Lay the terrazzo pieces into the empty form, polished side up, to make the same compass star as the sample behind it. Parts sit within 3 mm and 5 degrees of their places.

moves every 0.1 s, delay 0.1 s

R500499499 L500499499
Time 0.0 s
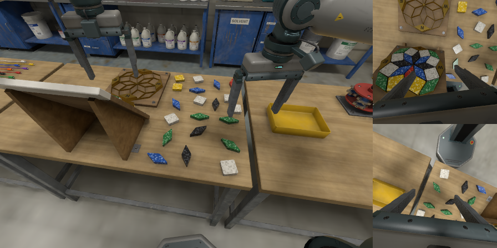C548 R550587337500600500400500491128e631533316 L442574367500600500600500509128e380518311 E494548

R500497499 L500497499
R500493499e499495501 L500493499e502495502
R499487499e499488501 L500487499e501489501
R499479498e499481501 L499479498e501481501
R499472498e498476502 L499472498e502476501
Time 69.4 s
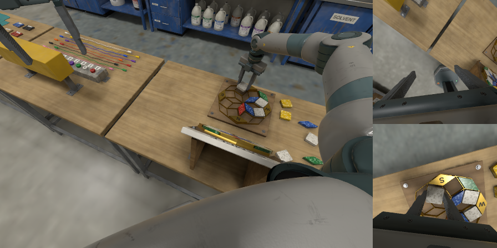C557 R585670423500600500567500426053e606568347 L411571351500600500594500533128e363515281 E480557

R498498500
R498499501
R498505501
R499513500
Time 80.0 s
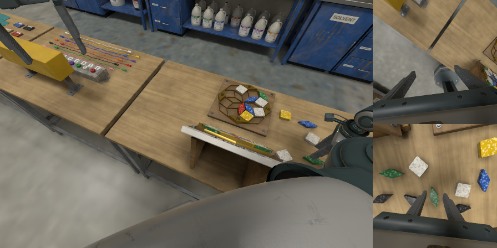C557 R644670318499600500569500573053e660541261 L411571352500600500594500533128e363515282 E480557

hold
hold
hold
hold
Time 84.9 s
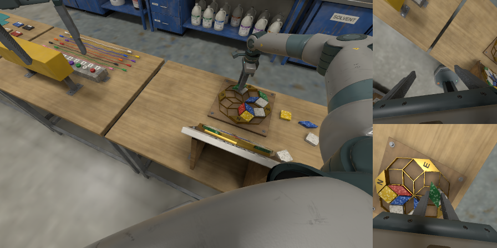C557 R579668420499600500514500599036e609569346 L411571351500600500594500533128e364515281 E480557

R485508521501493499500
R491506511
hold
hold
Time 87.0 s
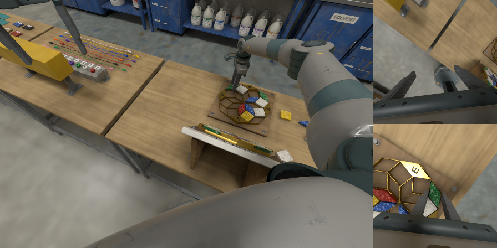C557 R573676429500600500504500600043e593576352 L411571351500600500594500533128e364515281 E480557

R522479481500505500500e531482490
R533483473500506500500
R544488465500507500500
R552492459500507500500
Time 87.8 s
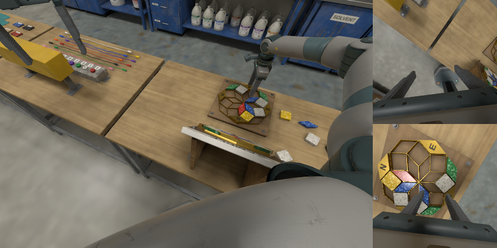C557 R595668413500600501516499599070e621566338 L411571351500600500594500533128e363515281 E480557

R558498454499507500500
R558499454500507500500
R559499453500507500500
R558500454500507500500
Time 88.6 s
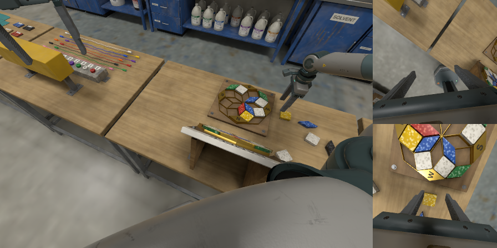C557 R630669385499600501531500595070e645560311 L411571351500600500594500533128e363515281 E480557

R517516486
hold
R502503496501501499500
R500500498
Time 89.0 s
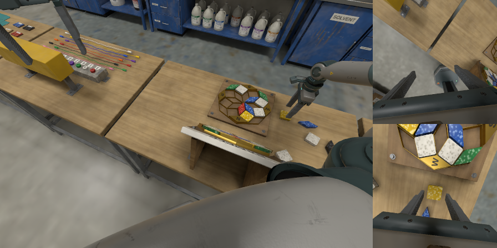C557 R638675379499600500536501593070e647560308 L411571351500600500594500533128e363515281 E480557

hold
R500498499500500500500
hold
hold
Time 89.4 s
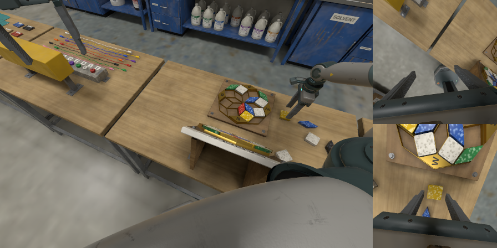C557 R638675379500600500537500593070e647560308 L411571351500600500594500533128e363515281 E480557

hold
R498505499
R498512499
R498517498
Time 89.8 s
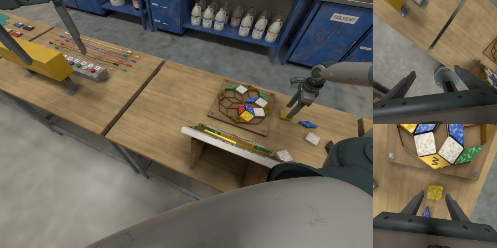C557 R638675379500600500537500593070e647561308 L411571351500600500594500533128e363515281 E480557

R499516499
R499512499
R499508499
hold
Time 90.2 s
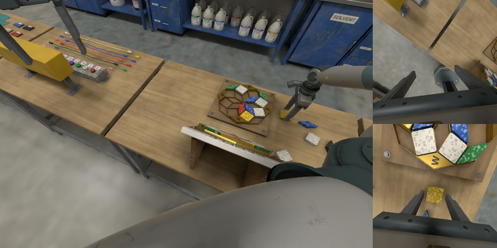C557 R638681379500600500537500593070e645563310 L411571351500600500594500533128e363515281 E480557

R499501498
hold
R500499498500500500460
R500499499500500500460
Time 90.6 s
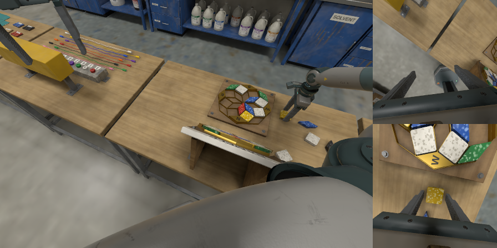C557 R638682379500600500537500593070e645563311 L411571351500600500594500533128e363515281 E480557

R500499499500500500460
R499499499500500500490
R499497499500500500490
R499490499500500500490
R498482499
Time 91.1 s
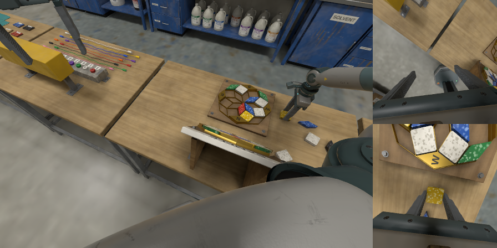C557 R638682379500600500537500593053e645563311 L411571351500600500594500533128e363515281 E480557

R493472499500498500500
R484466499500496500500
R470467500500494500500
R457473500500493500500e499492503
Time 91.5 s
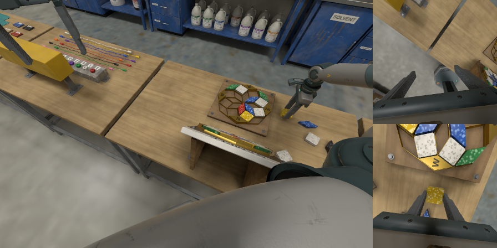C557 R636676379500600500535500594053e647561308 L411571351500600500594500533128e363515281 E480557

R443481501500493500500e493495513
R433487502500492500500e488501519
R426492502500492500500e484503525
R423495501500492500500e480508529
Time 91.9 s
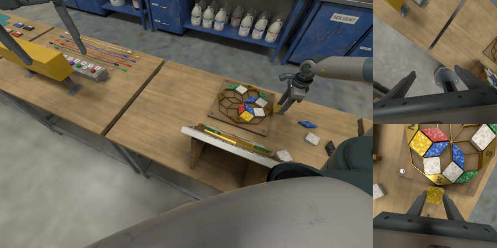C557 R621669380500600500528500596053e646559310 L411571351500600500594500533128e363515281 E480557

R423496501500492500500
R423497501500492501500
R423498501500492501500
R424499501500492501500
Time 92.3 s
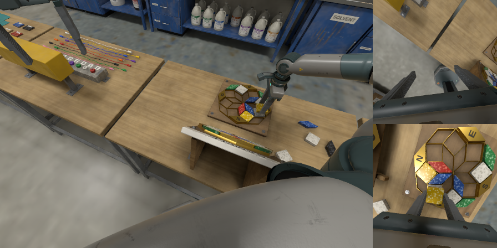C557 R600668381500600500520500598053e640561319 L411571351500600500594500533128e363515281 E480557

R429501501500492501500
R437503501500493500500e467509533
R450506500500493500500
R463507500501494500500
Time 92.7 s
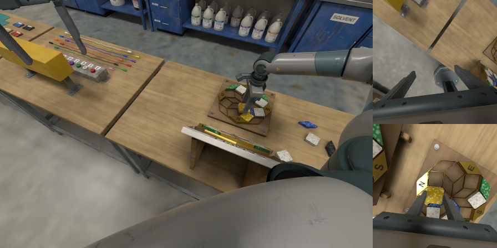C557 R575669382500600500511500599053e631565329 L411571351500600500594500533128e364515281 E480557

R478506499
R489503499501497501500
hold
hold
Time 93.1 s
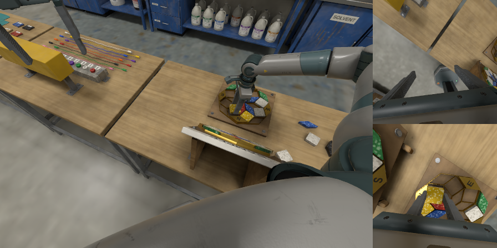C557 R565671383500600500506500600053e626566334 L411571351500600500594500533128e364515281 E480557

R499498499500500500500
hold
R499501499
R498506499
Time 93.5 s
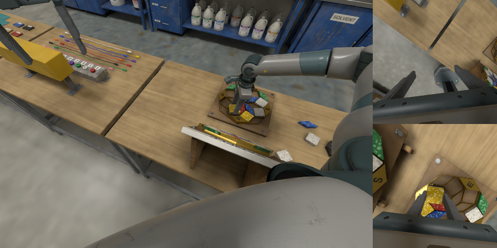C557 R565671383499600500505500600053e626567334 L411571351500600500594500533128e363515281 E480557

R498510499
R499511499
R499509499
R500506499
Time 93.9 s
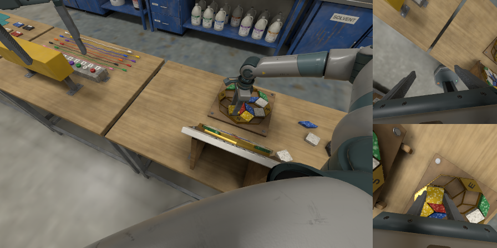C557 R565674383499600500505500600053e625568335 L411571351500600500594500533128e364515281 E480557

R499503499500500500510
R500501499500500499507
hold
hold
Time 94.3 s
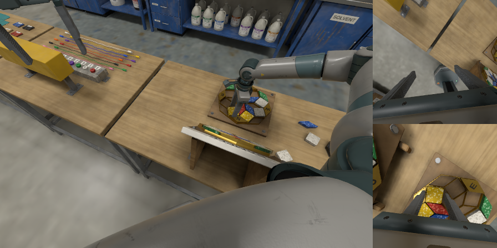C557 R565676383499600500505500600063e624569335 L411571351500600500594500533128e364515281 E480557

R499495499
R499487498
R502481496
R508479492500498500500
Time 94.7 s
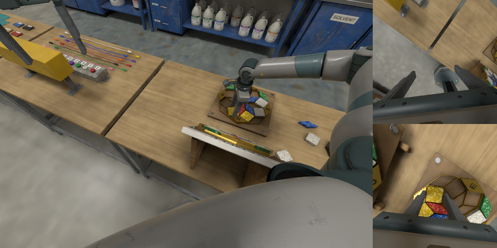C557 R565676383500600500505500600060e624568335 L411571351500600500594500533128e364515281 E480557

R517482485500497500510
R527486477500495500500
R538490468500494500500
R547493461500494500500
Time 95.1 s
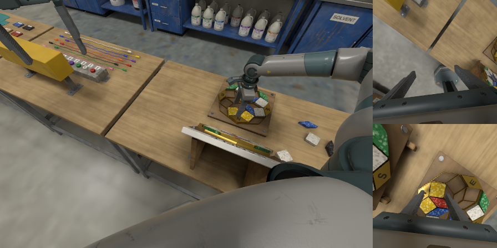C557 R568670380500600500503500600070e629565331 L411571351500600500594500533128e364515281 E480557

R553496454500494500500
R555497451500494500500
R555498448500494500500
R553499447500494500500
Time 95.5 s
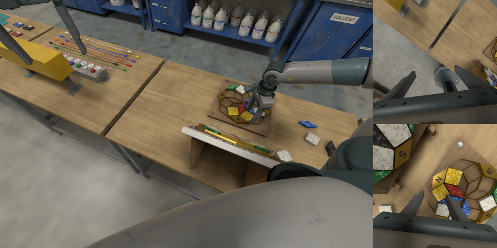C557 R584668367500600501496499600070e642562316 L411571351500600500594500533128e363515281 E480557

R551499444499494500500
R549499442499494500500
R546499440499493500500
R542499437500494500500e522479443
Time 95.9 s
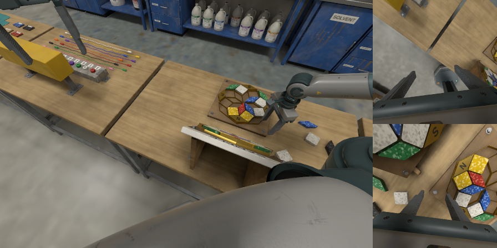C557 R600668350500600500489499599070e652556298 L411571351500600500594500533128e363515281 E480557

R535501437500494500500e518482447
R527506440500494500500
R518512449500494500500
R511520459500494500500
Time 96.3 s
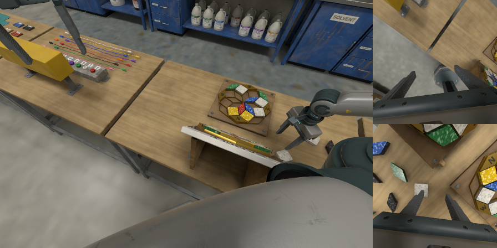C557 R612669331500600501482499598070e658549281 L411571352500600500594500533128e363515282 E480557

R505520472499495500500
R502514483
hold
hold
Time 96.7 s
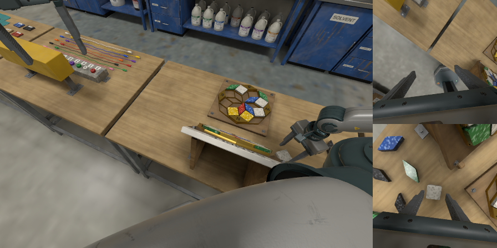C557 R615675321499600500476500597070e659548278 L411571352500600500594500533128e363515282 E480557

R500499498
hold
R500500499
R500506499
